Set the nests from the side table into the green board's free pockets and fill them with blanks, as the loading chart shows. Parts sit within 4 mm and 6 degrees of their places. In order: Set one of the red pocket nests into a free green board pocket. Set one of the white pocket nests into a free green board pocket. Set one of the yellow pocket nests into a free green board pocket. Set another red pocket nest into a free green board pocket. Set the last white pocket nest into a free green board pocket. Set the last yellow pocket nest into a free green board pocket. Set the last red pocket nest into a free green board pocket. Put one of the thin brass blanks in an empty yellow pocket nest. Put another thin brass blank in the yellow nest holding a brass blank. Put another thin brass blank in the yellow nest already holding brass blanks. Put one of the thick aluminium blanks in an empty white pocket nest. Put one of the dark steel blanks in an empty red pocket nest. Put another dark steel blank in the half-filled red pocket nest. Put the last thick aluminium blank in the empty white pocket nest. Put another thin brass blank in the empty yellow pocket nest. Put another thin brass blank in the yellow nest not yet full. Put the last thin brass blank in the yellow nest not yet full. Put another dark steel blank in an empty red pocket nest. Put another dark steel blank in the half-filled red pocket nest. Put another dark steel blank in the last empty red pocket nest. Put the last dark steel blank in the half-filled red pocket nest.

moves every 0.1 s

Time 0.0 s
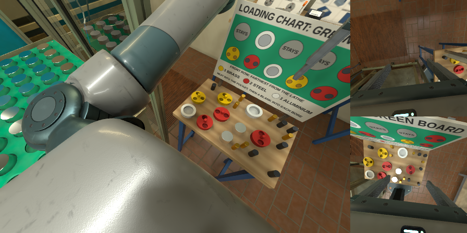C561 R591556300500600500576500435128e633494226 L512564432500600500576500435128e521519350 E540560

R499499499 L499499499
R499498499 L499497499
R499494499e500496502 L499494499e498496502
R499488499e500490502 L499488498e498490502
R499481499e501483502 L499481498e499483502
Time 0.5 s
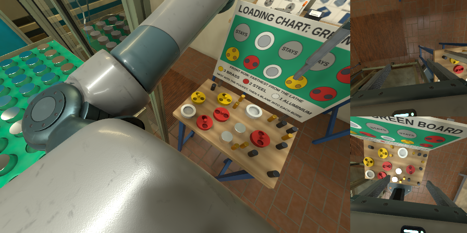C561 R591556300500600500576500435128e633493226 L512564432500600500576500435128e521518350 E540560

R499475498e501478502 L499474498e498477502
R499469498e500474502 L499468498e497472503
R500465499e499472502 L499465499e496470503
R500465499e499471502 L499465499e495470503
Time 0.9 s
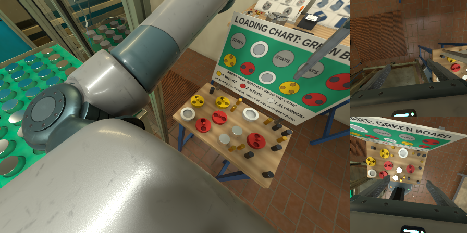C561 R591556300500600500576500435128e633492226 L512563432500600500576500435128e521517350 E540560

R499467499e499472502 L499467499e496471503
R499471499e500474502 L499471499e497473503
R499472499e500475503 L499472498e498474502
R499473499e501475503 L500473498e498475502
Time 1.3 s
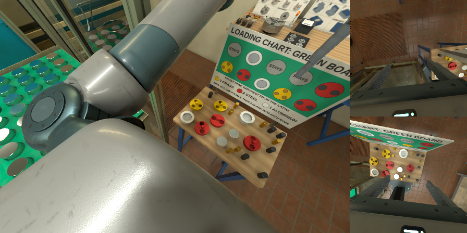C561 R591554300500600500576500435128e632493226 L512562432500600500576500435128e521518350 E540560

R499472499e501474503 L500472498e498474502
R499471499e501473502 L500471499e498473503
R499470499e501472502 L499470499e498472503
R499468499e500472502 L499468499e497471503
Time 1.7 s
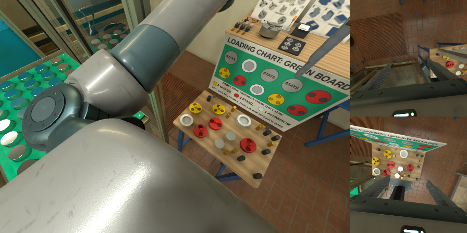C561 R591555300500600500576500435128e632493226 L512563432500600500576500435128e521518350 E540560

R499469498e500473502 L498469498e497472503
R499470499e500474502 L499470498e497473503
R499472499e500475502 L499472498e498474503
R499473499e501475502 L499473499e498475503
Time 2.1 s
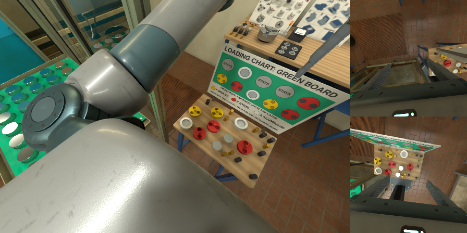C561 R591554300500600500576500435128e632493226 L512562432500600500576500435128e521518350 E540560

R499472499e501474502 L499471499e498473503
R499471498e501473502 L499471499e498472503
R499471499e501472502 L499471498e498472502
R499474498e501474502 L499474498e499475502
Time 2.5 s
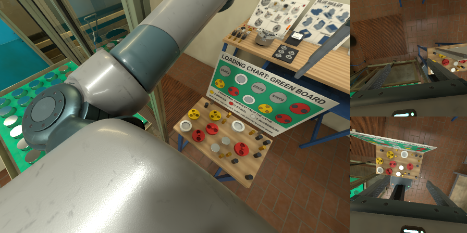C561 R591555300500600500576500435128e633493226 L512563432500600500576500435128e521518350 E540560

R500480499e501479503 L499479498e499480502
R500486499e501487503 L499486498e499487502
R500493499
hold
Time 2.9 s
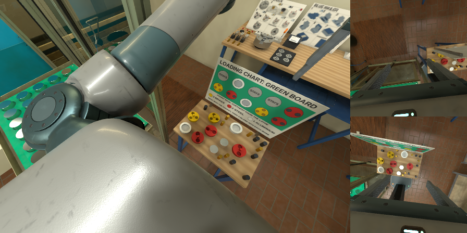C561 R591556300500600500576500435128e633494226 L512564432500600500576500435128e521519350 E540560

hold
hold
hold
B500498500
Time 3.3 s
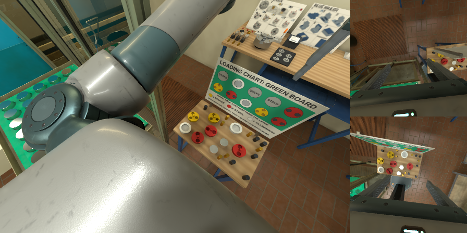C561 R591556300500600500576500435128e633494226 L512564432500600500576500435128e521519350 E540560

B500491500
B499481500
B498470500
B497461500
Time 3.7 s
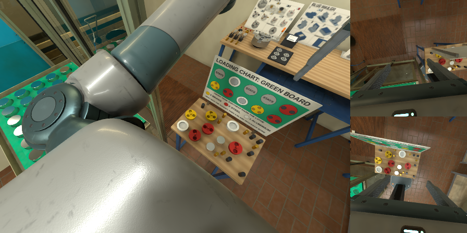C561 R591556299500600499576499435128e633494225 L512565431500600499576499435128e522519350 E540560

B497452500
B497445499
B497439500
L499500500 B496435500
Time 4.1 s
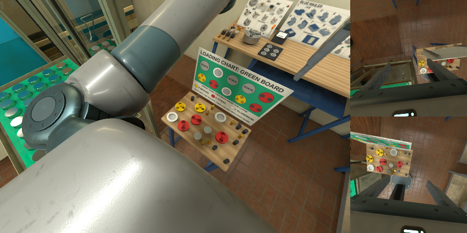C561 R591556300500600500576500435128e633494226 L512564432500600500576500435128e522519350 E540560

B496433500
B496433499
B497435500
B497438500
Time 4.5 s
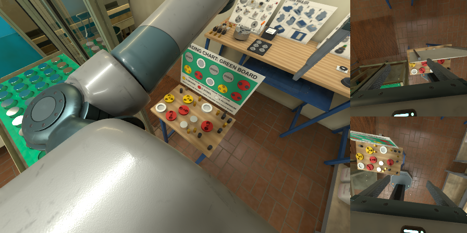C560 R591556300500600500576500435128e630494229 L512564432500600500576500435128e518519353 E540560

B497443499
B497449499
B497458500
B498467500
